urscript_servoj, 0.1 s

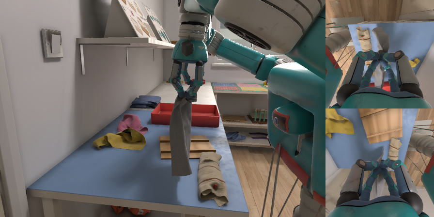R joints 111 48 -62 103 110 -102 -49, 408 -97 273, 10 0 -100, -67 74 -6, 3, tips 0 -9 120, 9 0 119, 0 8 120, -3 0 117. L joints 115 50 -70 101 -67 98 120, 420 104 272, 8 0 -100, 74 67 6, 6, tips 0 9 119, 9 0 119, 0 -10 120, -8 0 119. Torso joints 297. Base. Camera 405 646 371, 12 -96 -24, -99 -13 0
servoj([1.9377, 0.8333, -1.0892, 1.7983, 1.9209, -1.7859, -0.8524]) # right
rq_move(248) # right
set_thumb([0.000, -0.009, 0.120]) # right
set_index([0.009, 0.000, 0.119]) # right
set_middle([0.000, 0.008, 0.120]) # right
set_ring([-0.003, 0.000, 0.117]) # right
servoj([2.0123, 0.8741, -1.2226, 1.7575, -1.1651, 1.7096, 2.1005]) # left
rq_move(243) # left
set_thumb([0.000, 0.009, 0.119]) # left
set_index([0.009, 0.000, 0.119]) # left
set_middle([0.000, -0.010, 0.120]) # left
set_ring([-0.008, 0.000, 0.119]) # left
set_torso([0.297])
set_base([0.000, 0.000, 0.0000])

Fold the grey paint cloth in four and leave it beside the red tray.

rq_move(255) # right
set_thumb([0.000, 0.005, 0.110]) # right
set_index([-0.013, 0.000, 0.104]) # right
set_middle([0.000, -0.014, 0.103]) # right
set_ring([0.013, 0.000, 0.105]) # right
rq_move(255) # left
set_thumb([0.000, -0.005, 0.110]) # left
set_index([-0.013, 0.000, 0.104]) # left
set_middle([0.000, 0.013, 0.104]) # left
set_ring([0.014, 0.000, 0.104]) # left
set_base([0.000, 0.000, 0.0003])
